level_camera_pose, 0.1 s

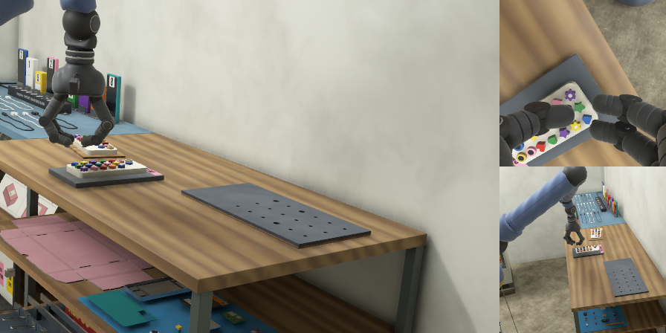R -347 346 1583, 0 100 1, -100 0 -3, 16, tips 0 -20 159, 15 19 160, -15 18 160. Base. Camera 429, 2 22 97, 100 -9 0
R413586646500600501400500497016t500500500i500500500m500500500 B500500500

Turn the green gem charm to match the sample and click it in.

R414587647500600501400500496016
